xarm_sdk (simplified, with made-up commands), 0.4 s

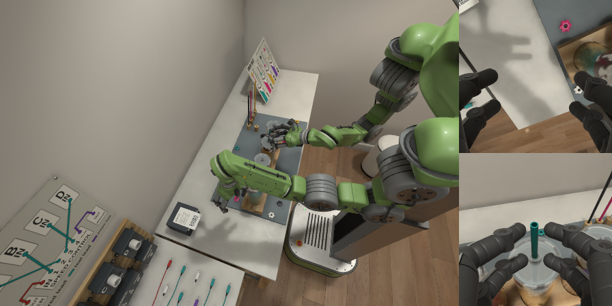R 449 -66 278, 86 -20 -47, -22 -98 2, 17, tips 18 -17 147, 18 17 147, -18 16 146, -18 -16 147. L 529 268 242, 0 0 -100, -46 -89 0, 76, tips 18 46 146, 18 -46 147, -18 -46 146, -18 46 147. Base. Camera 359 565 1022, 27 -52 -81, -93 -35 -8
right.set_servo_cartesian([449.0, -66.0, 277.9, 178.1, -61.8, -11.1])
right.set_gripper_position(117)
right.move_thumb(18.5, -16.7, 147.0)
right.move_index(18.4, 16.7, 146.8)
right.move_middle(-18.4, 16.0, 146.3)
right.move_ring(-18.4, -16.3, 146.7)
left.set_servo_cartesian([528.5, 267.9, 242.4, -179.8, 0.0, -27.2])
left.set_gripper_position(515)
left.move_thumb(18.4, 46.3, 146.4)
left.move_index(18.4, -46.1, 146.5)
left.move_middle(-18.4, -46.2, 146.4)
left.move_ring(-18.4, 46.3, 146.5)
base.move(0.0, 0.0, 0.0)

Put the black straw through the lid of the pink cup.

right.set_servo_cartesian([449.1, -66.7, 307.7, 178.1, -61.9, -11.1])
right.set_gripper_position(119)
right.move_thumb(18.5, -16.3, 147.0)
right.move_index(18.4, 16.5, 146.9)
right.move_middle(-18.4, 15.7, 146.3)
right.move_ring(-18.4, -15.9, 146.6)
left.set_servo_cartesian([528.6, 268.1, 242.4, -179.8, 0.0, -27.2])
left.set_gripper_position(518)
left.move_thumb(18.4, 47.1, 145.9)
left.move_index(18.4, -46.5, 146.5)
left.move_middle(-18.4, -46.5, 146.4)
left.move_ring(-18.4, 47.2, 146.4)
base.move(0.1, 0.0, 0.0)
